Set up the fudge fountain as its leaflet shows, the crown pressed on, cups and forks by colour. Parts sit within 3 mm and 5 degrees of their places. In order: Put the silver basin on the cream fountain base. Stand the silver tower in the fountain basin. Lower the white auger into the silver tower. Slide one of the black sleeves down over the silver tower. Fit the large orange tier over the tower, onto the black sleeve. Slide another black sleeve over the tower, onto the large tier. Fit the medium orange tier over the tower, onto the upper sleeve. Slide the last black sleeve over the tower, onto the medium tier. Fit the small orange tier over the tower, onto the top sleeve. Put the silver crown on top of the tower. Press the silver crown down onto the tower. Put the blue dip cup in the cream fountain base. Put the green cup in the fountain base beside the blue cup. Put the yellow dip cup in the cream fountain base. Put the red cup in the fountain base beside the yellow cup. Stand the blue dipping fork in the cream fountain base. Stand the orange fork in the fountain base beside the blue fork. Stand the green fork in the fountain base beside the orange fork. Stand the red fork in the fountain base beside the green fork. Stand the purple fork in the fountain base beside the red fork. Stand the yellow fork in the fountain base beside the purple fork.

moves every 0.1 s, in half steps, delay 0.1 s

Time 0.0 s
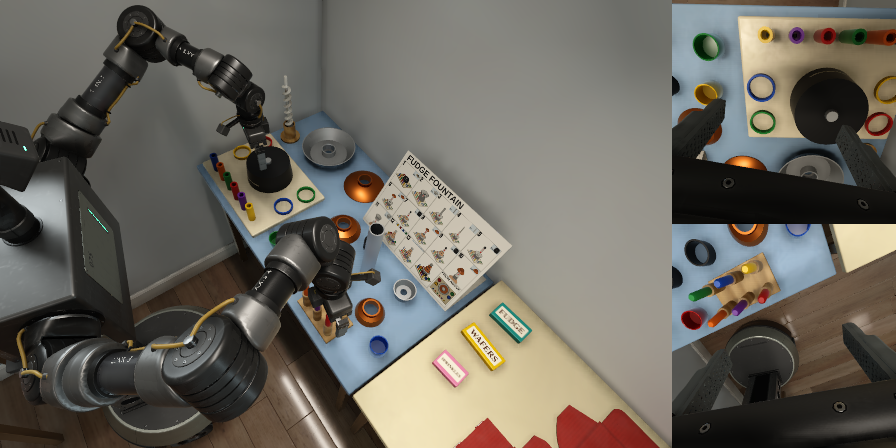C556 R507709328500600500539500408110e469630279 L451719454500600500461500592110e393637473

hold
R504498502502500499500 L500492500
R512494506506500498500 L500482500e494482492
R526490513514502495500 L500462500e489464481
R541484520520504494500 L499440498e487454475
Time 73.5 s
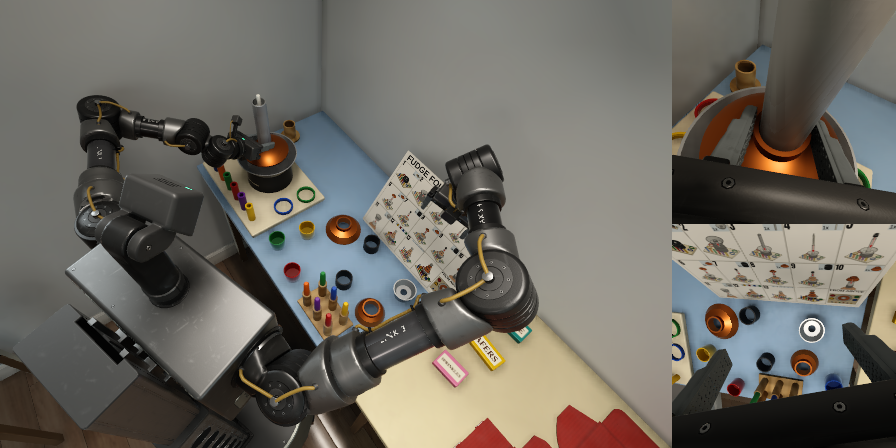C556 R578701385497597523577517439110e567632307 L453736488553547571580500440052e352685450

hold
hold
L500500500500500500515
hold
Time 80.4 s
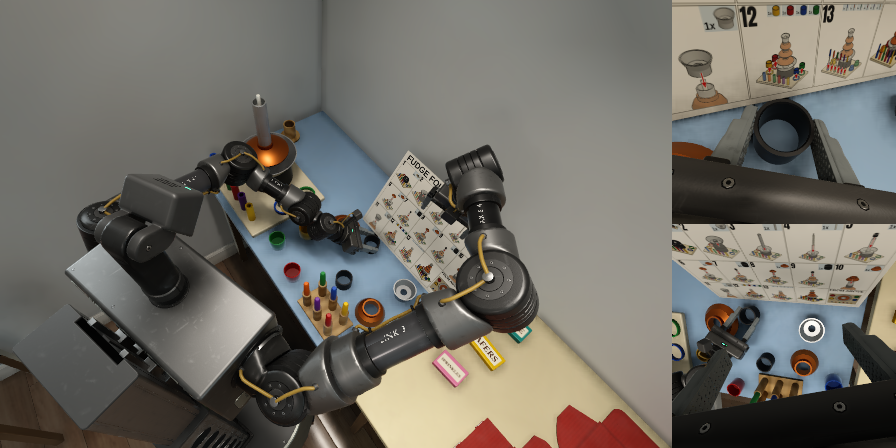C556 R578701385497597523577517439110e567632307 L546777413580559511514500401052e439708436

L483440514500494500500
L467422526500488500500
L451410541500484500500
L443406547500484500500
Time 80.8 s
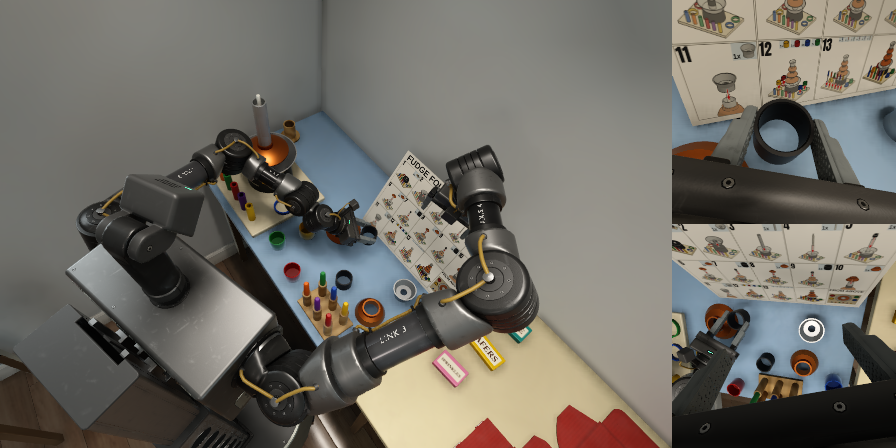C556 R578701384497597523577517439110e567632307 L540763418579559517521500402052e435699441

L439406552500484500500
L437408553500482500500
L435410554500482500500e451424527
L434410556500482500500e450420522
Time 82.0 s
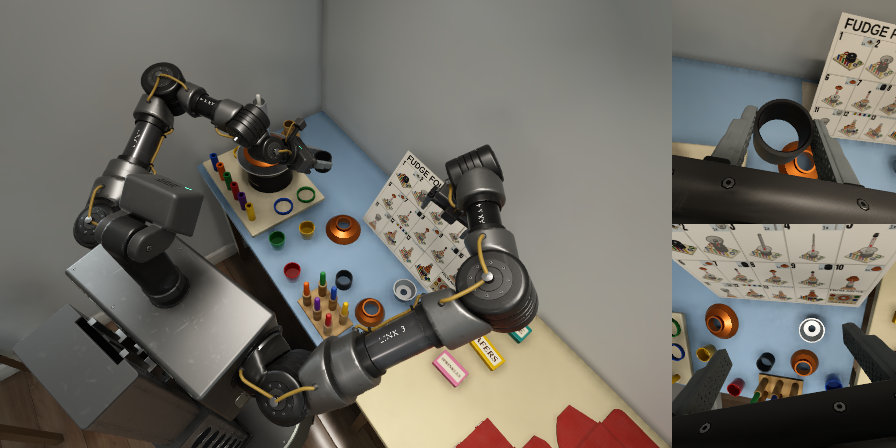C556 R578701385497597523577517439110e567632307 L499710451568559544554500416052e400658452

L427420560500482500500e427450492
L426420561500482500500e426450488
L424420560500482500500
L424424560500482500500
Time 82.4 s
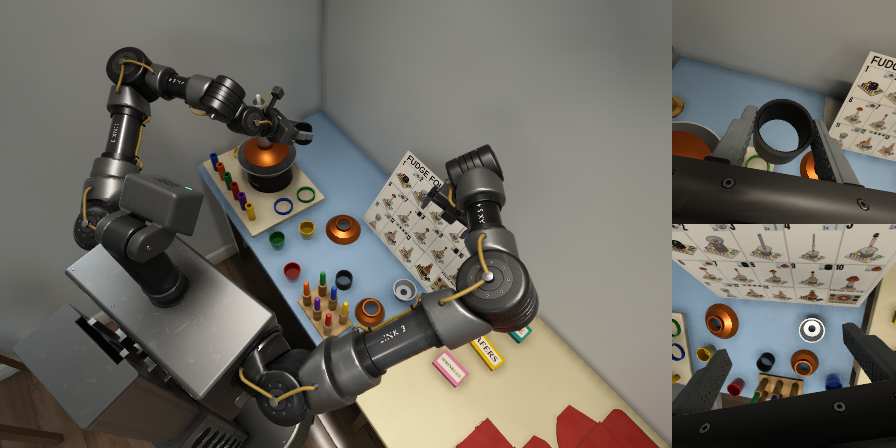C556 R578701385497597523577517439110e567632307 L484694463563559551564500423052e384648450

L423428561500484500500
L422430563501484502500e434474482
L419432566501482502500e434466475
L419438566500482500500e437470473
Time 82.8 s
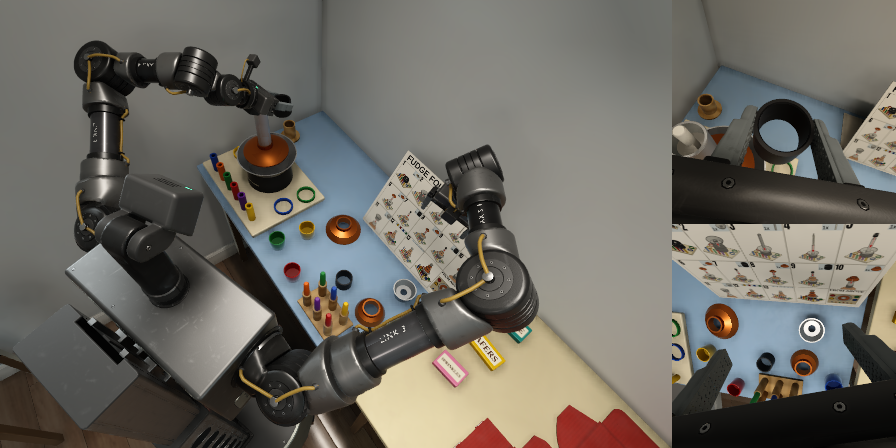C556 R578701385497597523577517439110e567631307 L468680476556559558572500431052e371643446

L423456561500484500500
L429476556500486500500
L448512541500488500500
L469542526500490500500
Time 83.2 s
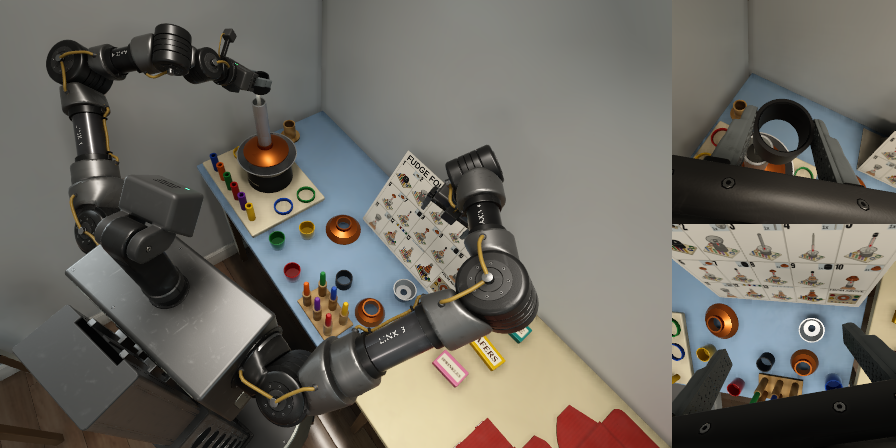C556 R578701385497597523577517439110e567632307 L454675486550559563579500438052e360644444

L486554512
L497550502
L501536497
L501524497
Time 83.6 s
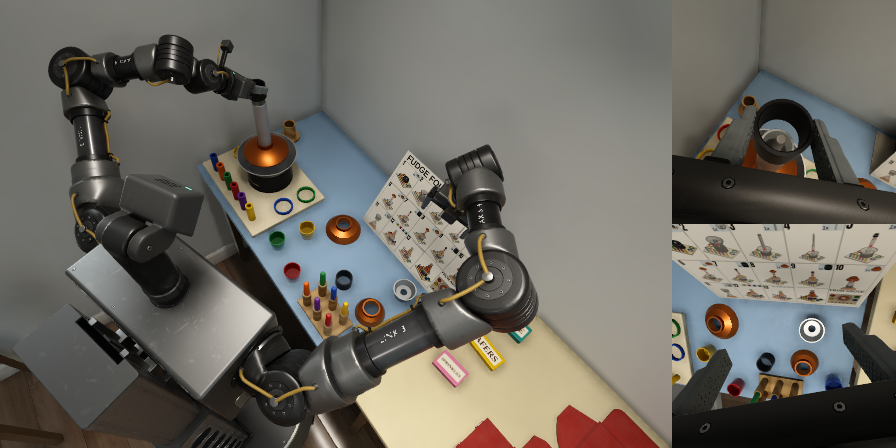C556 R578701385497597523577517439110e566632307 L453684488548559565580500440052e359649446

L500512500
hold
hold
hold
hold
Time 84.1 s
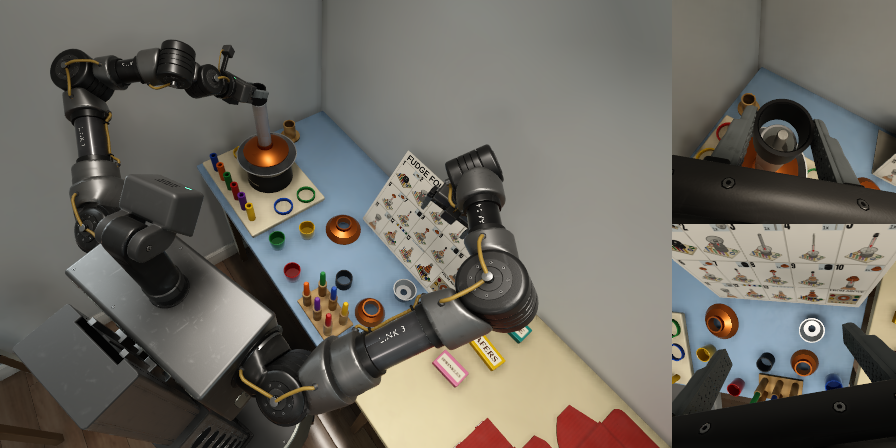C556 R578701385497597523577517439110e566632307 L453686488548559565580500440052e359650446

hold
L501506497
L501514494
L501524497
L499536498e498512504
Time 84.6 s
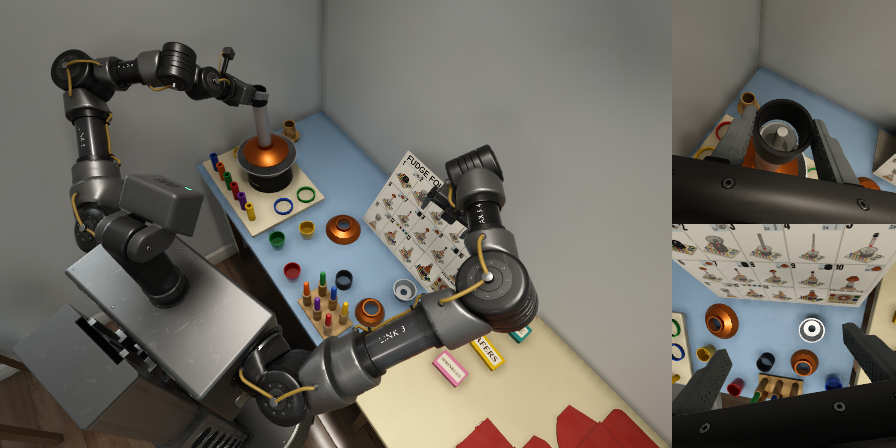C556 R578701385497597523577517439110e566632307 L453689487548559565580500440052e359651447

L500560500e496524508
L500582500e496538512
L500600500e496552515
L498606501e495556513
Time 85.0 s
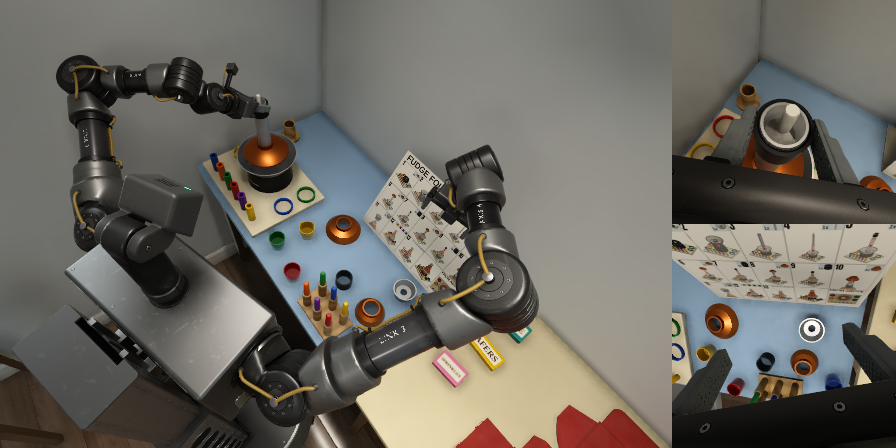C556 R578701385497597523577517439110e567631307 L453704488548559565580500440052e359657449

L497604499
L499594498
L499576498
L500560500
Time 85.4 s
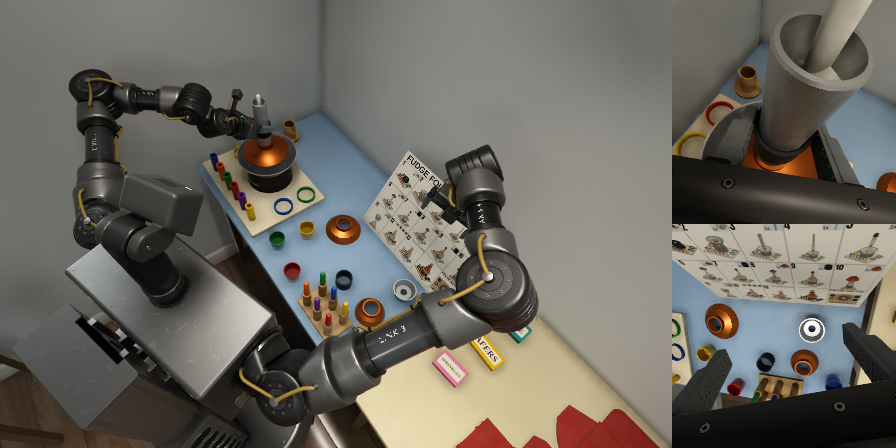C556 R578701385497597523577517439110e567632307 L453723488548559565580500440052e358668451

L500540500
L500524500
L499510498
hold
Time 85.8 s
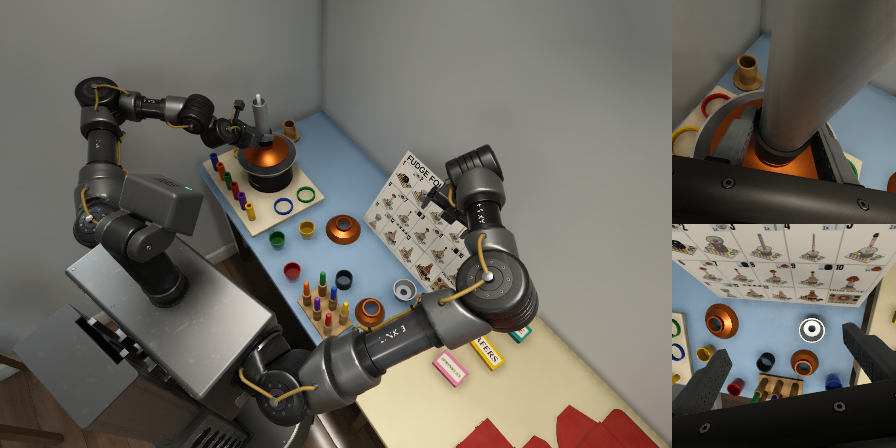C556 R578701385497597523577517439110e567632307 L453729488548559565580500440052e358672451

hold
hold
L500500500500500500516
hold
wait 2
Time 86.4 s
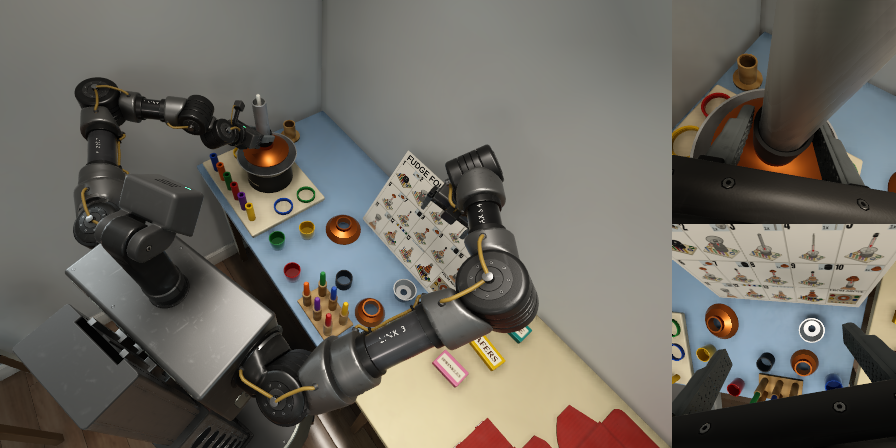C556 R578701385497597523577517439110e567632307 L453729488548559565580500440068e357672451

L499498498
L494490492
L489480484
L481468472
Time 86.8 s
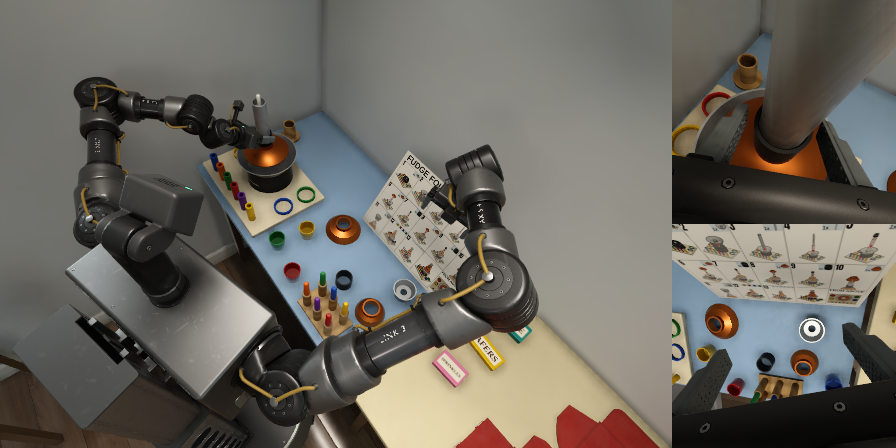C556 R578701385497597523577517439110e567632307 L452727486548559565580500440068e357671451

L477460460500502500508
L493470451499504503500e505466497
L517488444498508504500e535464505
L549512434496512505500
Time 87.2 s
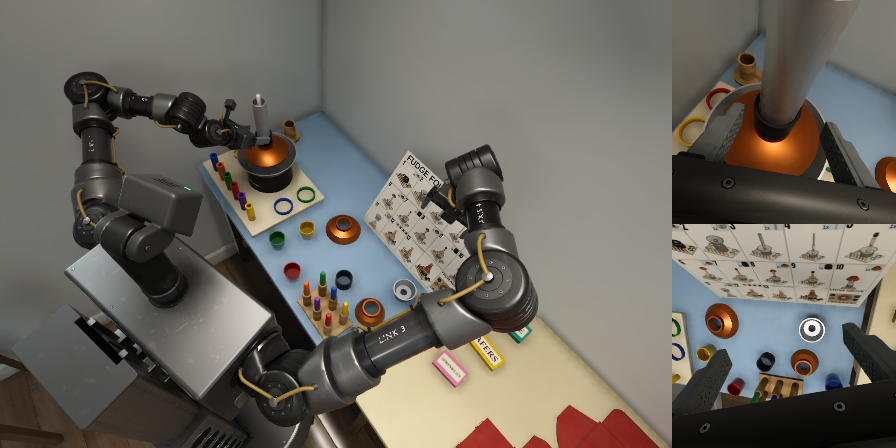C556 R578700385497597523577517439110e567631307 L450722477550559563578500438076e357665450

L570528429495516506500
L582540429495516506500
L584542432496516505500
L585544434496518505500e607506511
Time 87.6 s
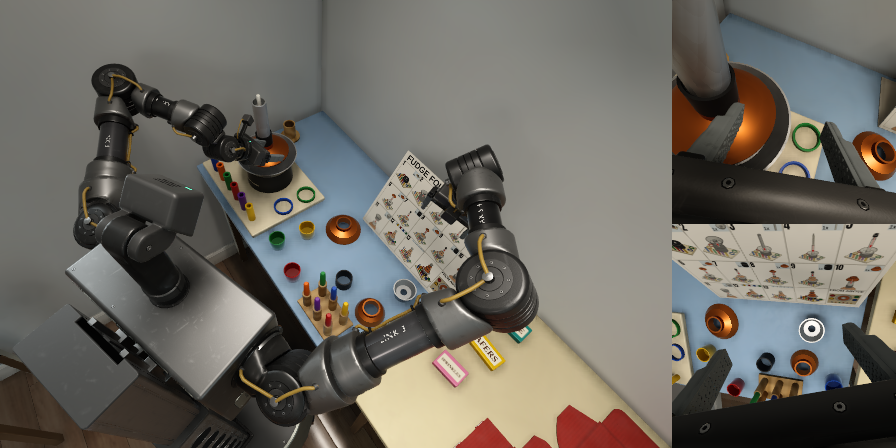C556 R578701385497597523577517438110e567632307 L466728463554563556571501430076e377664454

L585546434496518505500e601512505
L585548436498518504500e600522501
L584550439497518502500e591530498
L586550441497518502500e584540495
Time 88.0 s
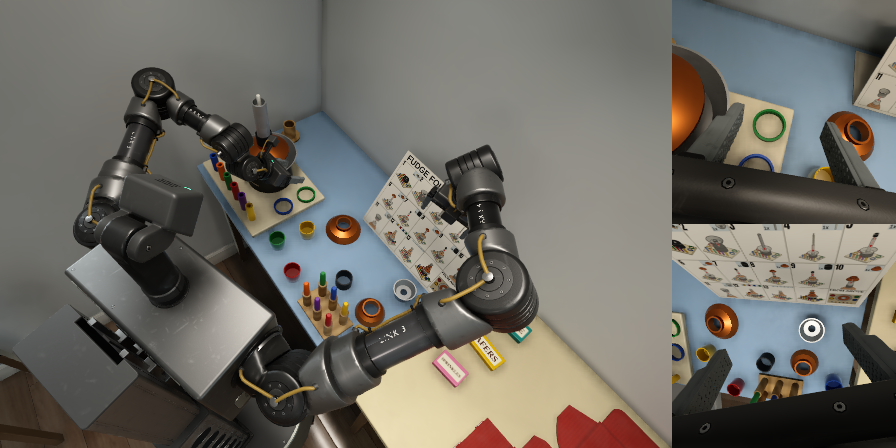C556 R578701385497597523577517439110e567632307 L483738450558566547562502421076e398668454

L586552441497518502500e579546491
L587554442498518501500e574554488
L585556444498518501500e567556485
Re500500500 L585558446498520501500e562556484
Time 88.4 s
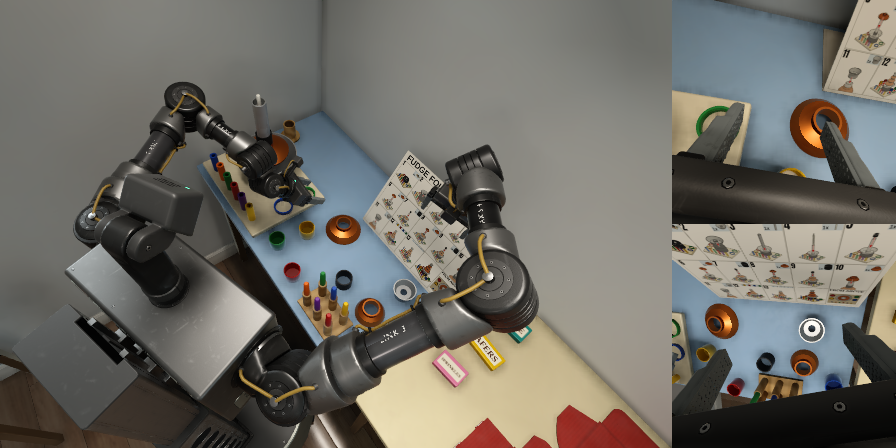C556 R578701385497597523577517439110e567631307 L500749438562568539552501414076e414678452

L581558451497518499500e555556484
L568556461497516499500e542554483
L556546471499514498500e531540486
L535534483e519530492
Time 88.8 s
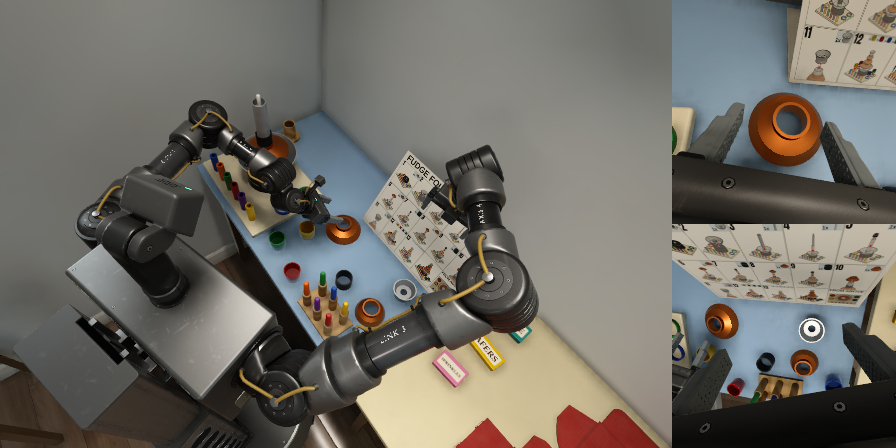C556 R578701385497597523577517439110e567631307 L515760430566569531542500409076e423688448

L520524494500506500500
L507510500
L501504502
hold
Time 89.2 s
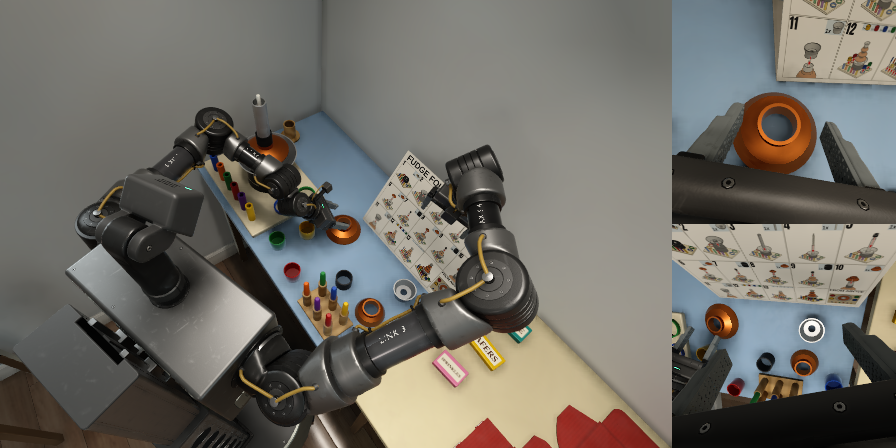C556 R578701385497597523577517439110e566632307 L517764429567569529539500408076e425690448

hold
L504514502
L511528505499500498500
L516544506
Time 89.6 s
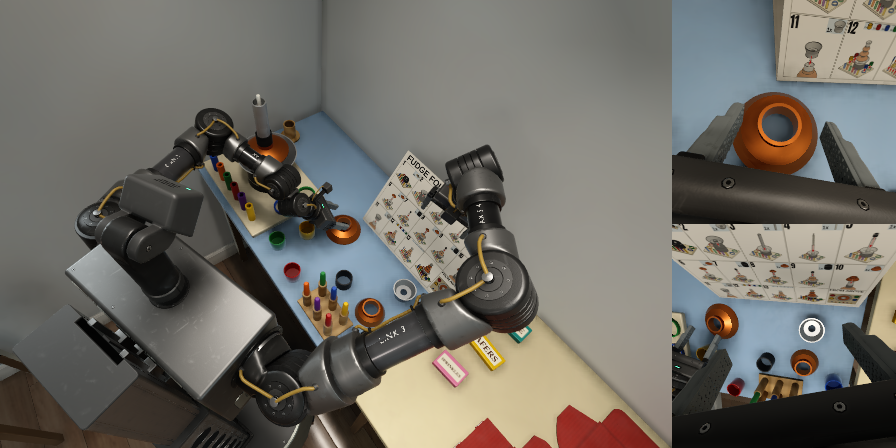C556 R578701384497597523577517439110e566632307 L518766429567569529539500408076e425692447

L518550509
L515544507502500499500
L511528505
L506512501
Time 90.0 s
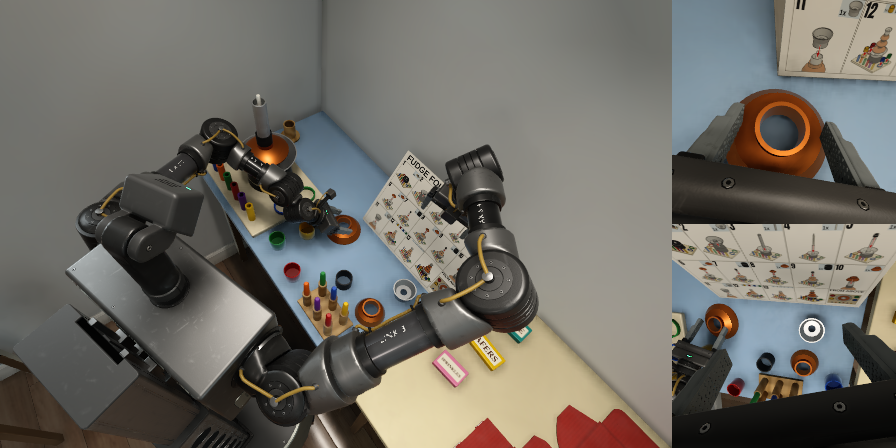C556 R578701385497597523577517439110e566632307 L522775431567568529539500408076e426699446

L500504500
hold
L498500501500500500468
L500500500
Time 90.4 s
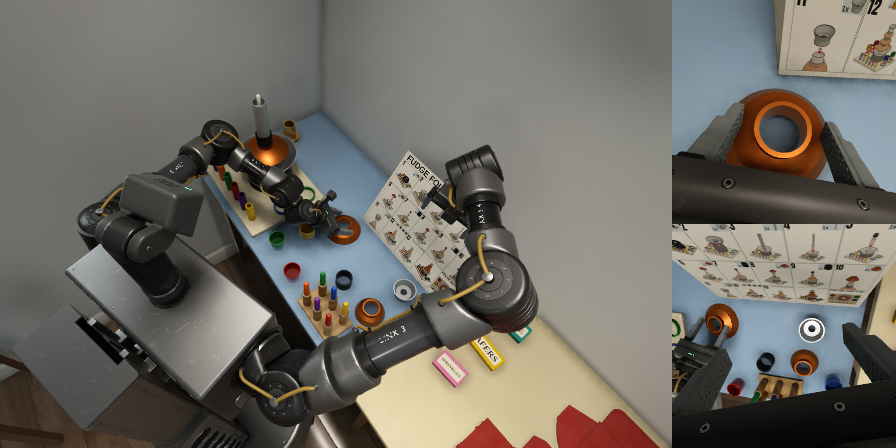C556 R578701385497597523577517439110e566632307 L522775431568568529539500408076e426699446

hold
hold
hold
hold
